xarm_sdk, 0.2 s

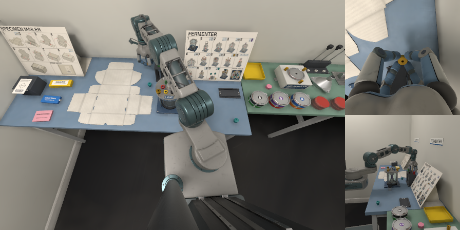R 705 287 80, 0 0 -100, 30 -95 0, 20, tips 0 -20 156, 20 0 156, 0 20 156, -19 0 156. Base. Camera -1 160 757, 40 -2 -92, -6 -100 0
arm.set_servo_cartesian([704.8, 287.2, 80.0, -180.0, -0.1, 17.4])
arm.set_gripper_position(108)
arm.move_thumb(0.0, -19.6, 155.8)
arm.move_index(19.9, 0.0, 156.4)
arm.move_middle(0.0, 19.7, 156.2)
arm.move_ring(-19.3, 0.0, 156.0)
base.move(0.0, 0.0, 0.0)

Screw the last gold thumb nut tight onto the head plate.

arm.set_servo_cartesian([698.0, 290.7, 117.9, -180.0, 0.0, 17.4])
arm.set_gripper_position(27)
arm.move_thumb(0.0, -10.6, 151.8)
arm.move_index(4.9, 0.0, 148.4)
arm.move_middle(0.0, 4.7, 148.2)
arm.move_ring(-5.5, 0.0, 149.2)
